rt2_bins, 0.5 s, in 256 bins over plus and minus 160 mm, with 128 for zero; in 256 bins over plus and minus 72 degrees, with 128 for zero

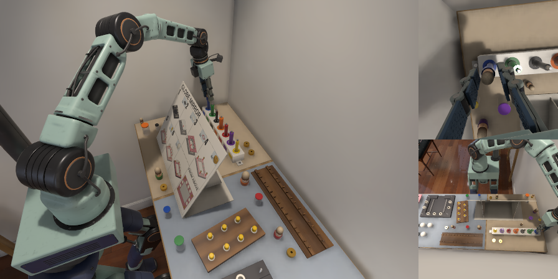R 553 448 123, 18 3 -98, 17 -99 0, 34. Base. Camera 226 -401 714, 26 67 -70, 93 -37 0

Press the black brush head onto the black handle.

0 128 128 153 128 128 128 192 128 128 128
